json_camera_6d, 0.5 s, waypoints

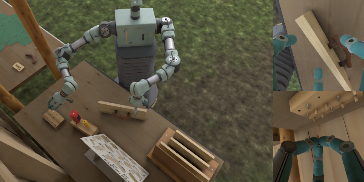R -608 113 1387, -71 61 35, -8 43 -90, 1, tips 0 -8 145, 8 4 146, -7 4 146. L 4 110 1333, -2 52 85, -19 84 -51, 88, tips 0 52 146, 45 -26 147, -45 -26 146. Base. Camera 2141, 2 -52 -86
{"right": {"position": [-0.608, 0.113, 1.387], "rotation": [0.701, 0.663, 0.261, -0.076, 0.434, -0.898], "gripper": 0.001, "thumb": [0.000, -0.008, 0.145], "index": [0.008, 0.004, 0.146], "middle": [-0.007, 0.004, 0.146]}, "left": {"position": [0.004, 0.110, 1.333], "rotation": [0.981, 0.173, -0.087, -0.193, 0.836, -0.513], "gripper": 0.088, "thumb": [0.000, 0.052, 0.146], "index": [0.045, -0.026, 0.147], "middle": [-0.045, -0.026, 0.146]}, "base": [0.000, 0.000, 0.000]}

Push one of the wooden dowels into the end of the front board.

{"right": {"position": [-0.568, 0.104, 1.348], "rotation": [0.408, 0.722, 0.558, 0.485, 0.346, -0.803], "gripper": 0.000, "thumb": [0.000, -0.002, 0.142], "index": [-0.003, -0.001, 0.140], "middle": [0.002, -0.001, 0.141]}, "left": {"position": [0.003, 0.110, 1.333], "rotation": [0.981, 0.173, -0.087, -0.193, 0.836, -0.514], "gripper": 0.090, "thumb": [0.000, 0.053, 0.147], "index": [0.046, -0.027, 0.147], "middle": [-0.046, -0.027, 0.146]}, "base": [0.000, 0.000, 0.000]}
